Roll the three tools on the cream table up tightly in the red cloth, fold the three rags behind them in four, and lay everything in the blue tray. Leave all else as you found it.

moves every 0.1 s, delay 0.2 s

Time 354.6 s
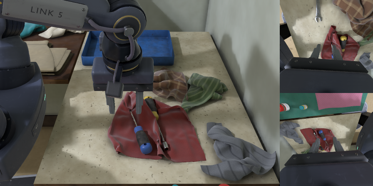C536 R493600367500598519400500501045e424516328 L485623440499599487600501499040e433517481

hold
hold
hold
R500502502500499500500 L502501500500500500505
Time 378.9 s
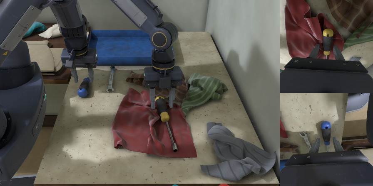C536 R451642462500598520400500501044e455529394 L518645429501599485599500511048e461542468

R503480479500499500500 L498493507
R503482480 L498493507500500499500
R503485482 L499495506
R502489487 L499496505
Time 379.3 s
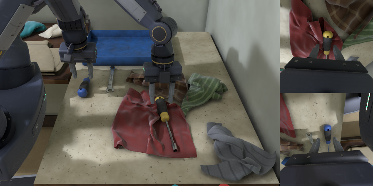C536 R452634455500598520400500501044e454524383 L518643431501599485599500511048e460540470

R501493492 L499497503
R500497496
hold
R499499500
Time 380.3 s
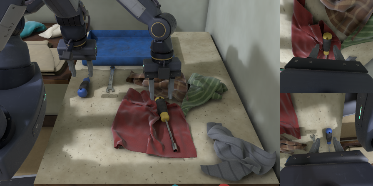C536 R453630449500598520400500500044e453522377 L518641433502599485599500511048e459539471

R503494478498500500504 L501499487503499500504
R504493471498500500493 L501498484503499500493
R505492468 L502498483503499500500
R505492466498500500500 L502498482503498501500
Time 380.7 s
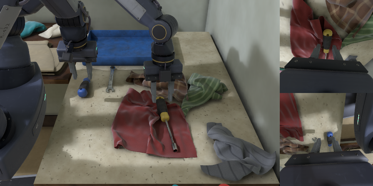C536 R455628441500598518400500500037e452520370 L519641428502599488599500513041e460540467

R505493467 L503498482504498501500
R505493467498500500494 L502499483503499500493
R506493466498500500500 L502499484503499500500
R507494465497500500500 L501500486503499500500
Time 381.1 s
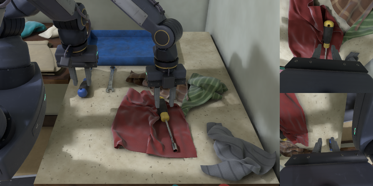C536 R457625427500599516400500501028e447517358 L520641421501600493599500515027e461542459

R507495465 L501501488
R508496465498500500500 L500503490502500500500
R508496465498500499500 L500503491
R508496464498501499500 L500504492502500500503
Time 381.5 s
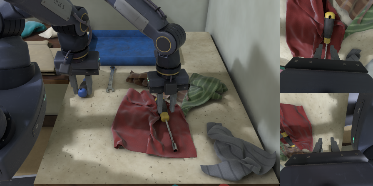C536 R461623413500599514400500500028e440515347 L521641416501600496599500516027e462544454

R508497464498500500500 L501504493
R509497465498500500500 L500504493501500500500
R511497465497500500500 L500505494501500500500
R513497466497500500500 L500507496501500500503
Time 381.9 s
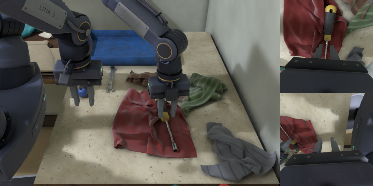C536 R464621398500599512400500501028e432514340 L521643412500600498599500516027e463546450

R515498467497500500500 L500509498501500500494
R518499467 L500511499
R519499468498500500500 L499512500
R517500471497500500500 L499511501500500500504
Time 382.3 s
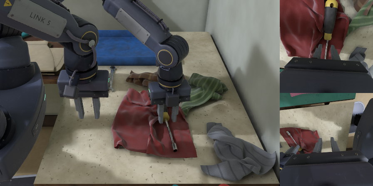C536 R471621384500600508400500501028e427513336 L521647411500600500599500516030e464549448

R514500476 L499509501
R510499483 L499506501
R506499490499500500500 L499503501
R503499496
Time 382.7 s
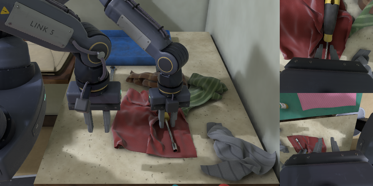C536 R477621373500600506400500501028e427514334 L521651411500600500599500516024e465552447

hold
hold
L499499500
hold
hold
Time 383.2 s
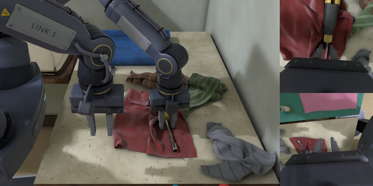C536 R478621372500600505400500501028e427514334 L521652411500600500599500516024e465552447

hold
R498499502
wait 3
L499499501500500500476
hold
hold
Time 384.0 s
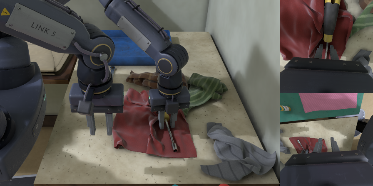C536 R478621372500600505400500501028e427514334 L521652411500600500599500516024e465552447

hold
hold
hold
hold
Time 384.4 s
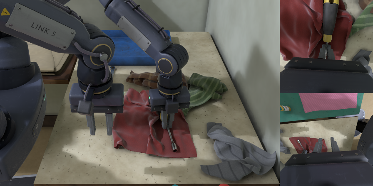C536 R478621372500600505400500501028e427514334 L521652411500600500599500516006e465552447

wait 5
L499500501
hold
hold
L499497502
L499494502
L499489502
L498484501
L497479503
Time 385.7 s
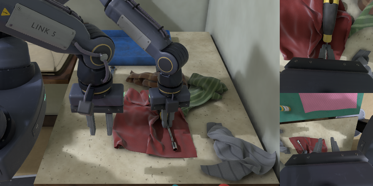C536 R478621372500600505400500501028e427514334 L521650412500600500599500516006e464551448

L495478505499501500500
L493478508
L489481511500501500500
L486482514
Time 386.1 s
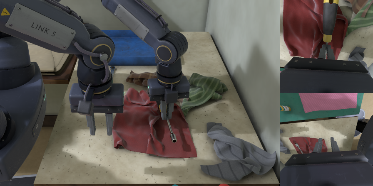C536 R478621372500600505400500501028e427514334 L519641414500600499599500515006e462545451

L485482515500501500500
L486484514500501500500
L488487512
L490490509500501500500
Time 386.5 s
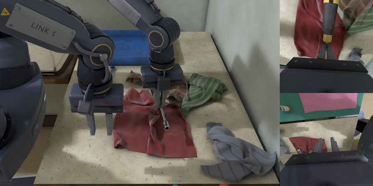C536 R478621372500600505400500501028e427514334 L514634419500600499599500513006e457537456

L494493506
hold
L498499501
hold
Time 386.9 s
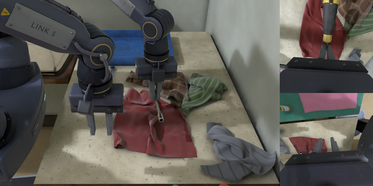C536 R478621372500600505400500501028e427514334 L512632421500600499599500513006e455534458

hold
R501500501 L496498503
R505500501 L493498507500501500500
R510500501 L487498513
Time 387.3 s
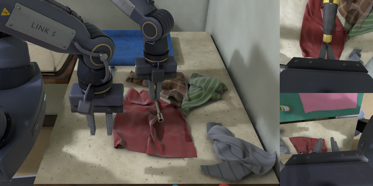C536 R478621372500600505400500501028e428514334 L511632421500600499599500513006e455533458

R515500501 L481498518500501500500
R520501501499500499500 L475498524501502500500
R522502501 L473498527
R523502502e520511498 L472497528500502500500
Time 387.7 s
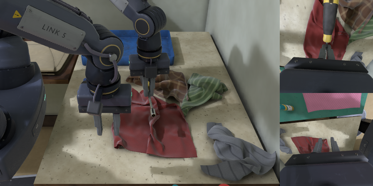C536 R484621373500600505400500501028e433516334 L505632428500600500599500510006e450528463

R524502502e520511497 L471497529500502501500
R524502501 L470497529500502501500
R523502502 L471498528500502500500
R523502502 L472499527500502500500
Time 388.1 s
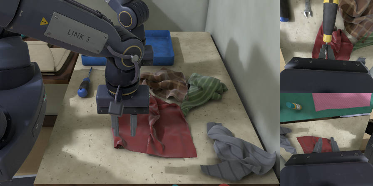C536 R494622373500600504400500501028e441520333 L493631440500600500600500508006e442522472

R524502502 L472501527501502500500
R523503502 L473504526501502500500
R523504502 L473507526500502500500
R523505502 L474510525500502501500
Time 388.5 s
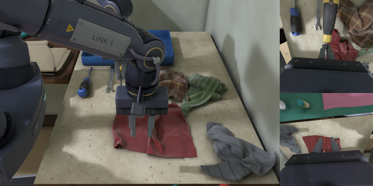C536 R504624374500600504400500501028e448524334 L482632451501600500600499505006e435517479

R524505503 L474512524500502501500
R523505504 L475513523500502500500
R523505504 L474513524500502500500
R522505504 L476513522501502500500
